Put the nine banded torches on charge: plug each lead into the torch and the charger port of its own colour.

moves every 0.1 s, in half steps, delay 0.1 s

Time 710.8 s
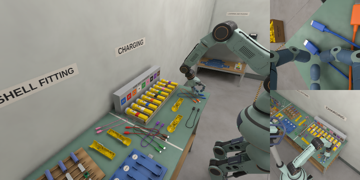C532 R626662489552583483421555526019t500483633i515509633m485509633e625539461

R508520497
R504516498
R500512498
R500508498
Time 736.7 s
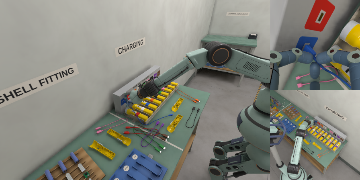C532 R482642438440569541552572454012t500486633i512506632m488507632e593553411

Rm499500500
R504498498
R515484489
R530466479498502500500
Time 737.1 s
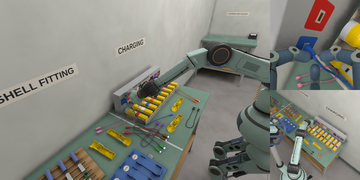C532 R482642437440569541552572455018t500483632i515508633m485509633e594551411

R543448468494508495500
R556440465491514489500
R568446466484520482500
R575458473478528480500
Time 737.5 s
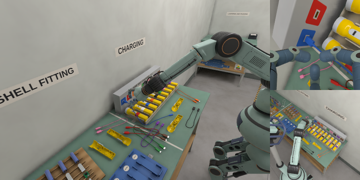C532 R493630431447574542552567447018t500483632i515508633m485508633e602537407

R572480485472536477500
R563502494466542475500
R556514499466550477500
R554518501470554481500
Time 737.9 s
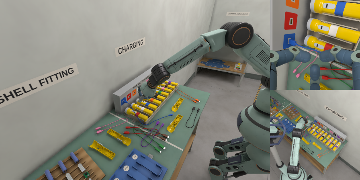C532 R507627428467587537544549425018t500483632i515508633m485508633e605533408

R554518503473558487500
R552518505477560492500
R552518505482562494500
R550518503486562495500
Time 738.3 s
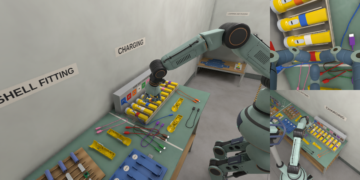C532 R520631428490596527510528404018t500483632i515508633m485508633e604534411

R550518503492562497500
R548518503498562498500
R548518501503562494500
R548520501505564492500
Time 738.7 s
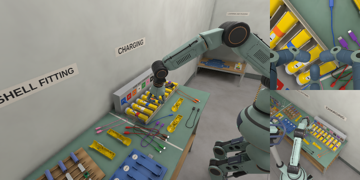C532 R531635428504597522465522409018t500483632i515508633m485508633e605533412

R546524500509560489500
R546528500512560483500
R540532500514558479500
R536540499514556475500
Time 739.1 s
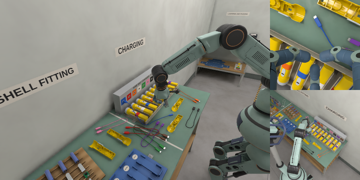C532 R542640429523595523430532436018t500483632i515508633m485508633e603536412

R528546499515548471500
R520552498513538471500
R512556499506522480500
R510556501
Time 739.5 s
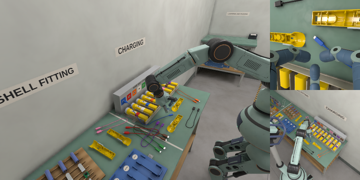C532 R550651428551584519421555471018t500483632i515508633m485508633e592556413

R508544503
R504530500500500500500
R500516500
hold
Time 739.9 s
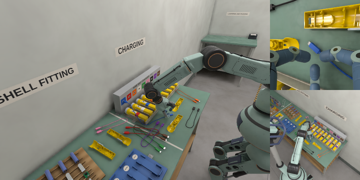C532 R551659428553583518422556472018t500483632i515508633m485508633e591560413

hold
hold
R502504502500490500500
R506510503500482502500
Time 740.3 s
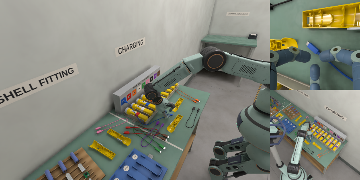C532 R551660429553583519422556471018t500483632i515508633m485508633e591561413

R506514503500474502500
R506516505500470500500
R506518505500478500500
R504520504
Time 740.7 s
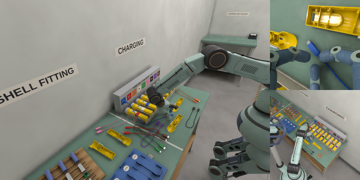C532 R552663430548583528429555457018t500483632i515508633m485508633e591558411

R502518502
R502514500500498500500
R502510500
Ri500502500
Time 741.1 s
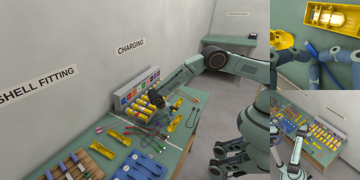C532 R552666430546584529430555454017t500483632i515507632m485507632e591559411

hold
Rm501503501
Rt500505500i496500501m505500501
Rm504500501
Rt500505500i496499501m505499500
Rt500504500i496499500m505499500
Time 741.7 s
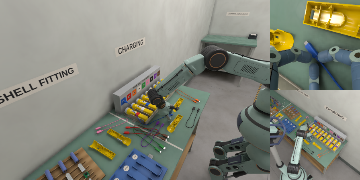C532 R552666430546584529430555454011t500487632i512505632m487505633e591559411

Rt500504500i495499500m505499500
Rt500504500m505499500
Rt500500499i499501499m502501499
Rt500502498i496499497m504499496
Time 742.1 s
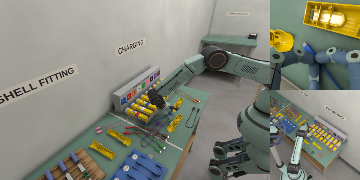C532 R552666430546584529430555454004t500491633i510504633m490504633e591559411

Ri495499497m505499496
Rt500503498i494499497m506499496
Rt500503499m506498496
Ri493498496m507498495
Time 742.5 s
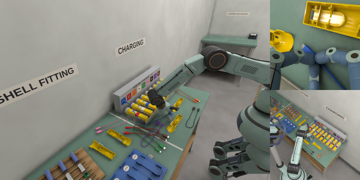C532 R553666430546584530430555455003t500491631i510504632m491503632e591559411

Rt500503499m507498495
Rt500503498i492498495m508497494
R502500500t500504498i492497495m509497494
R502494500t500504498i491497494m509496493
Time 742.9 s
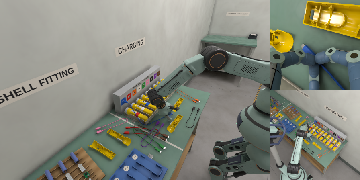C532 R553666430546584530430555455002t500493630i509503631m491503632e591559411

R502486500t500505498i490496494m510496493
R500478500t500505497i490495493m511495492
R500474500t500506497i489495492m512495492
R500472500t500506496i488494491m513494491
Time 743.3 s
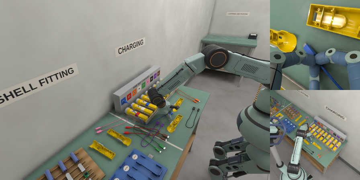C532 R553663430546583530430555455000t500494630i508504632m492504632e592556411

R500474500
R500478500t500507495i487493490m514493489
R500488500
hold
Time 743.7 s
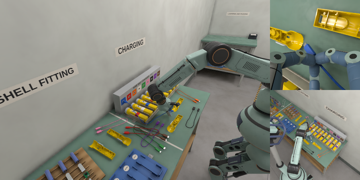C532 R553658430546583530430555455000t500494631i508504632m492503632e593553411

hold
R493478505495508510500
R487456511490518523500
R485442515485524533500
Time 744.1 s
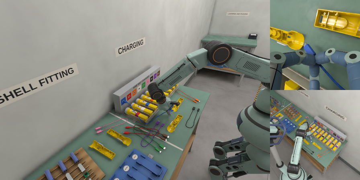C532 R552656430545585527427552456000t500494631i508504632m492503632e594551412

R483438514484530539500
R478438518486536545500
R472444519487538549500
R466452523491540549500
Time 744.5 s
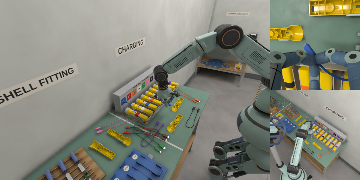C532 R547643433522597510407524470000t500494631i508504632m492503632e605534419

R459458526495542552500
R455468530499542550500
R451478531503540551500
R449490533507538549500
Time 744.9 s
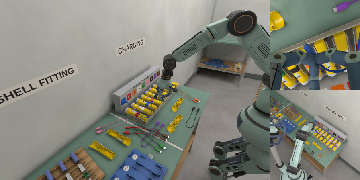C532 R537634439486599505401485501000t500494631i508504632m492503632e616522422

R451496533512536545500
R457500526511530535500
R466500517507522527500
R470500515508516521500
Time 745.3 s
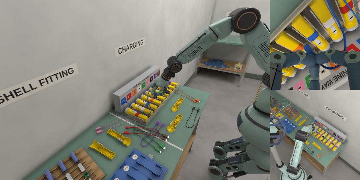C532 R526632446458589519415454524000t500494631i508504632m492503632e618521421

R474502516508512519500
R474502516506512517500
R474504516506512517500
R470510519509512515500
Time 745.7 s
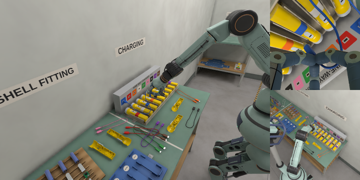C532 R520632450448581528425441530000t500494631i508504632m492503632e616523421

R470518519507510513500
R470532519
R472542519
R479538514
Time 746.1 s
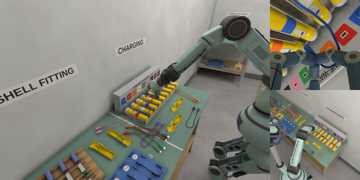C532 R513637454444575535432434532000t500494631i508504632m492503632e610529422

R487528509
R496514504
R500504502500500502500
hold
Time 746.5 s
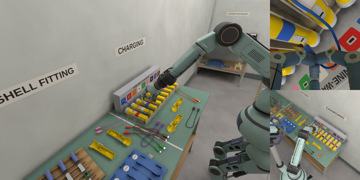C532 R510643456443574536433433532000t500494631i508504632m492503632e606535423

hold
R500504496498500502500
R503508494496500502500
R502508496496500502500
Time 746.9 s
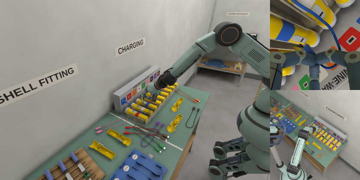C532 R510643456443574535433433533000t500494631i508504632m492503632e606535423

R500506502
R498506504
R497506506
R497508506
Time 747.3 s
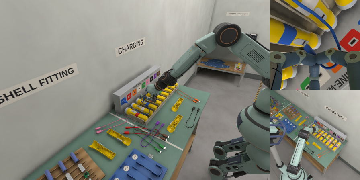C532 R510645456442574534434433534000t500494631i508504632m492503632e606535424

R495508506
R498510502
R500512498
R500510498
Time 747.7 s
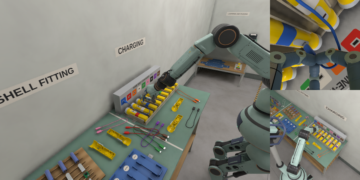C532 R510647457442574534434433534000t500494631i508504632m492504632e605537425

hold
hold
R500512500
R500516500
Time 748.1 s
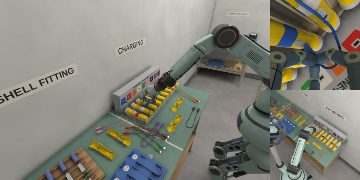C532 R510647457442574534434433534000t500494631i508504632m492504632e604537425

R498518500
R498516500
R500520500
R500524500
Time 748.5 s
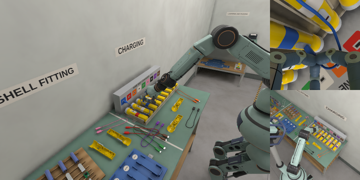C532 R510648457442574534434433534000t500494630i508504632m492504632e604538425

R498522502
hold
R498512500
R500504500
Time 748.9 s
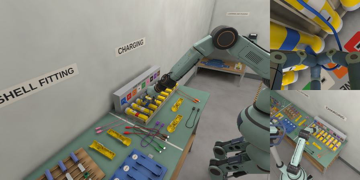C532 R510649457441574534434432534000t500495630i508506632m492506632e603539425

R500498500
R498492500
R498492500
hold
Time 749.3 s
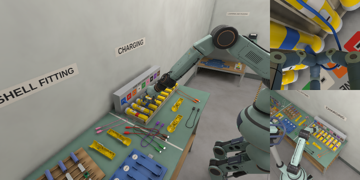C532 R510648457442574534434433534000t500494630i508504633m492504633e604538425

hold
hold
Rt500506496i488494490m512493490
Rt500499499i495498495m505498495
Rt500492501i503503499m496503499
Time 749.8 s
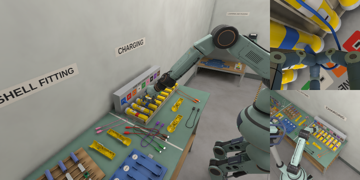C532 R510648457442574534434433534000t500494631i508504633m492504633e604538425

Rt500490502i506505500m493505500
Ri507506501m492506501
Rt500496501i505503501m495503501
Rm499501501
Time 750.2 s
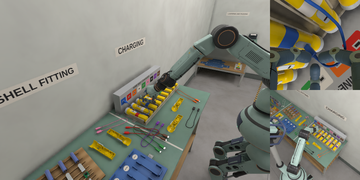C532 R510648457442574534434433534016t500484632i514508632m486508632e604538425

hold
R508490497
R523472488
R532458481500502498500
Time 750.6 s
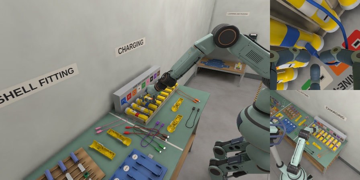C532 R511646456442574534434433534018t500483632i515509632m485509633e605537424

R536452477498502496500
R536454479495504491500
R534456481495504489500
R538462484493504487500
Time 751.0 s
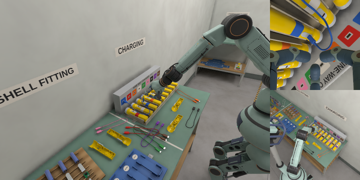C532 R519636452446577533432437537018t500483632i515509632m485509633e612526421

R545464488491506487500
R557470497489506485500
R569476509488508481500
R581486518486510475500
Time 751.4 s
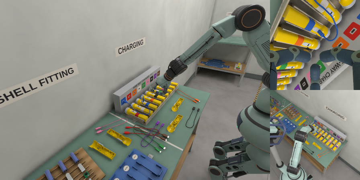C532 R530628450456584530427446543018t500483632i515509632m485509633e621518420

R594494529481514470500
R603496536477516468500
R609496539473516465500
R609498539469516463500
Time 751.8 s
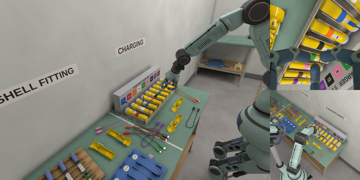C532 R555627457481597517423474559018t500483632i515509632m485509633e631512424

R611498541467518463500
R611498541467518463500
R614498543465518465500
R612506543467518467500
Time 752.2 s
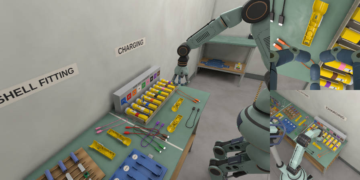C532 R577626463505600496428506569018t500483632i515509632m485509633e634511430

R612518543467518467500
R604538542467516469500
R589564539470516473500
R571584531474514477500
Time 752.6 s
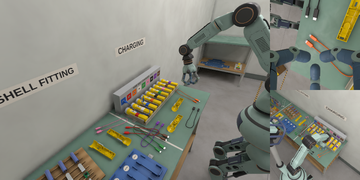C532 R603634472525591467444542572018t500483632i515509632m485509633e633520446

R552590523478510482500
R535584513485506489500
R522574506493504493500
R512554501496502498500
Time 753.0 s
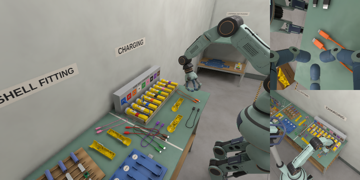C532 R611652475531583454453555568018t500483632i515509632m485509633e628535459

R506538499
R502522498
hold
R500502500
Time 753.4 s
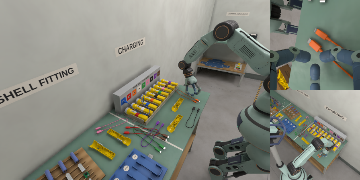C532 R612657475531583453453556568018t500483632i515509632m485509633e627538461

R500500500
hold
Ri496498501
hold
Ri496498501
Ri496497501
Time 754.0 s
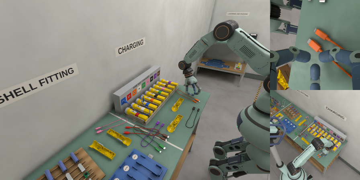C532 R612657475531583454453556568016t500483632i512507633m485509633e627538461

Ri496497501
Ri496497501
Ri498499501
Ri500500502
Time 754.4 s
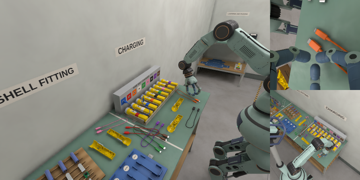C532 R612657475531583454453556568013t500483632i508504635m485509633e627538461

Ri501501503
hold
Ri501501503
Ri502501503
Ri502501503
R498502500506500503500i502501503
R492506501517498512500i502502503
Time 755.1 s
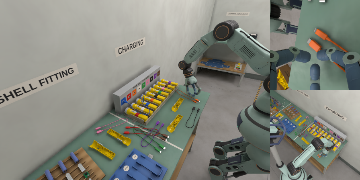C532 R612657475531583454453555569015t500483632i511506641m485509633e627538461

R490514501521498514500i503502503
R490522499515498509500i503502503
R488524499508498505500i503502502
R487520493i503501502
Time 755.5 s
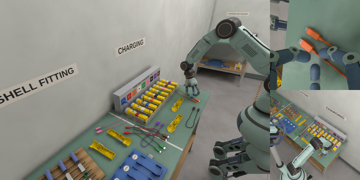C532 R610661475525590465448543574018t500483632i514508645m485509633e627534458

R481512486
R475504484
R474500481i503502502
R475498484i504504503
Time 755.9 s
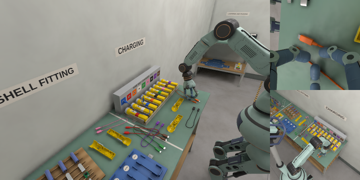C532 R605663472525591466448542574018t500483632i515508645m485509633e625536457

R483492488i504505503
R494486495i505505503
R504486502i503503501
R504492502i499499499
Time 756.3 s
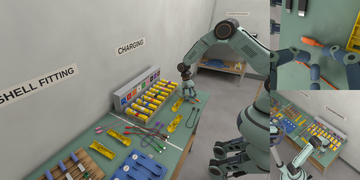C532 R602661470524591466448542574022t500483632i519512648m485509633e623535455

Ri497497498
hold
hold
hold
R513500507494500497500t500502499i516509499m503498498
